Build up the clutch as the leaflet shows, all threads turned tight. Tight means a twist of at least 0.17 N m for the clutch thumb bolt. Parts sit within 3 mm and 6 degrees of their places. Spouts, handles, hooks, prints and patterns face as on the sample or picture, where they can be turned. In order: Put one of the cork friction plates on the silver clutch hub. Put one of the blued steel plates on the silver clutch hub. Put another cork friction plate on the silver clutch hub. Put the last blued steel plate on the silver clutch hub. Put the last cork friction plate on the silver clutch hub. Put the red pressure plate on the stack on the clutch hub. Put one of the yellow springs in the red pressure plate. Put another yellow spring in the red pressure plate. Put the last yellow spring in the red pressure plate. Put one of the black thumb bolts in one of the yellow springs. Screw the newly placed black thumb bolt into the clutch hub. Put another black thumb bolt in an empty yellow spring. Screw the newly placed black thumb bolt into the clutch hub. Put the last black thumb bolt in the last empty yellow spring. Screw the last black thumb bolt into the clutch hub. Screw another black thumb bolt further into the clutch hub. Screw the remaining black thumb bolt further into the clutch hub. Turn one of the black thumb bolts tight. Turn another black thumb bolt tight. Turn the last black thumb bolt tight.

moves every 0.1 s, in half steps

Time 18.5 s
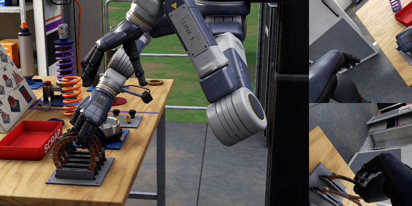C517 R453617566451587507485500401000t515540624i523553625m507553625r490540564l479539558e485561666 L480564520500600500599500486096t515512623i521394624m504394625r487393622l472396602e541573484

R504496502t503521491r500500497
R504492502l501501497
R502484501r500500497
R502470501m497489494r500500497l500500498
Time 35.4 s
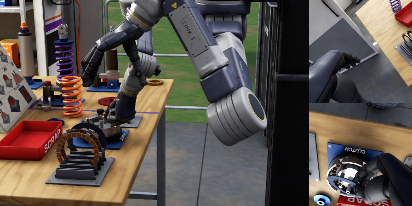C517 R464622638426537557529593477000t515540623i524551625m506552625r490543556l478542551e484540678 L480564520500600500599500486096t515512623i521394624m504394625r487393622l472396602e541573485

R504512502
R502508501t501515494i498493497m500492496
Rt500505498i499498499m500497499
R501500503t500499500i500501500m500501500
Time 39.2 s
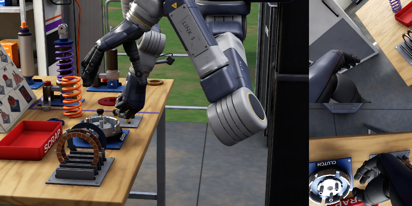C517 R474610621436557552522578442013t515533625i524562625m506561625r490540566l479539559e485540680 L480564520500600500599500486096t515512623i521394624m504394625r487393622l472396602e541574485

R502466438468516500500e497506490
R498470436468516500500
R494474437467514502500
R487480436467514502500
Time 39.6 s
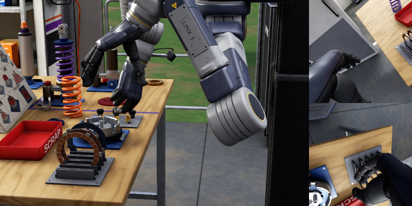C517 R474604606442569543514561422013t515533625i524562625m506561625r490540566l479539559e484542678 L480564520500600500599500486096t515512623i521394624m504394625r487393622l472396602e541573484

R481486436468514500500
R478490437468514500500e498524484
R476492438467516502500e498524488
R475496440465516501500e500528489
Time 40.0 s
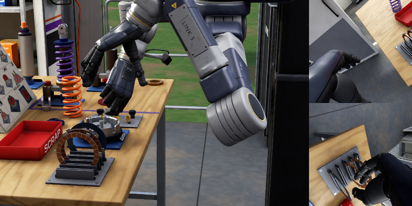C517 R469602591447578532504540408013t515533625i524562625m506561625r490540566l479539559e484548675 L480564520500600500599500486096t515512623i521394624m504394625r487393622l472396602e541573484

R475500444465514501500
R479506452467514502500
R481512457468514500500
R481516466470512500500
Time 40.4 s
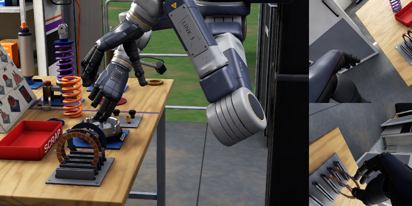C517 R463603579450585517493516401013t515533625i524562625m506561625r490540566l479539559e485556673 L480564520500600500599500486096t515512623i521394624m504394625r487393622l472396602e541573484

R480520475474512500500
R483524484482508501500
R485526489488504502500
R484528496493502501500
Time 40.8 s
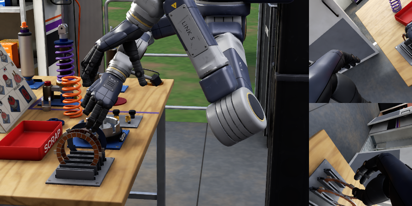C517 R459609574450587508487501401013t515533625i524562625m506561625r490540566l479539559e487565674 L480564520500600500599500486096t515512623i521394624m504394625r487393622l472396602e541573484

R484528502e506510502
R487524505
R491520505
R494514504
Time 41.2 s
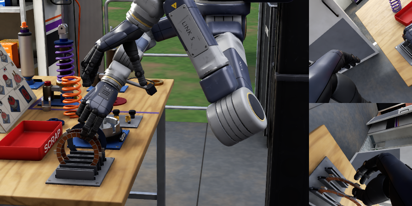C517 R456614574450586507486500401013t515533625i524562625m506561625r490540566l479539559e488567674 L480564520500600500599500486096t515512623i521394624m504394625r487393622l472396602e541573485

R497508503
R499504502
hold
hold
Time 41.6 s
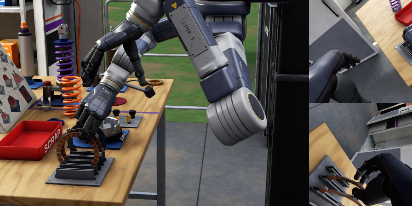C517 R455616574450586507486500401013t515533625i524562625m506561625r490540566l479539559e489568674 L480564520500600500599500486096t515512623i521394624m504394625r487393622l472396602e541573484

hold
hold
hold
Rt500506500i500496500m500495500
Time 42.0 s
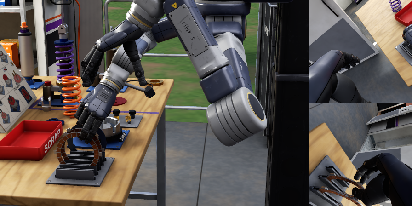C517 R455616574450586507486500401013t515533625i524562625m506561625r490540566l479539559e489568674 L480564520500600500599500486096t515512623i521394624m504394625r487393622l472396602e541573484

hold
Rt500506500i500496500m500495500
Rt500505500i500495500m500495500
Rt500505500m500495500
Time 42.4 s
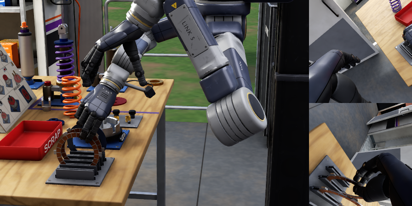C517 R455616574450586507486500401002t515539625i524557625m506556626r490540566l479539559e489568674 L480564520500600500599500486096t515512623i521394624m504394625r487393622l472396602e541573484

Rt500501500i500495500m500499500
Rt500503499m500498499
Rt501511496i499497498m500495497r500500499l500500499
Rt502520493i498494497m500491496r500500497l500500497
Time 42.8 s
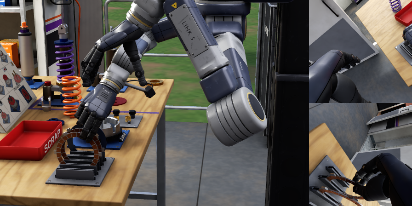C517 R455616574450586507486500401000t515539625i524554626m506554626r490540566l479539559e489568674 L480564520500600500599500486096t515512623i521394624m504394625r487393622l472396602e541573484

Rt503526489i497490496m499488494
R502496501t502524490i497490496r500500497
R502490501i497489496r500500497l501501498
R502480501l501501498
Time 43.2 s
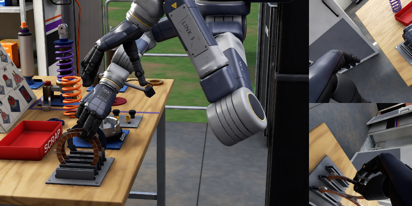C517 R455615574450586507486500401000t515542625i523554625m506554626r490540562l479539556e488567674 L480564520500600500599500486096t515512623i521394624m504394625r487393622l472396602e541573484

R504468502t503523490r500500497l501501498
R508454501r500500497l500500498
R511438500e486464497
R518424499r500501497l500500498e484456496
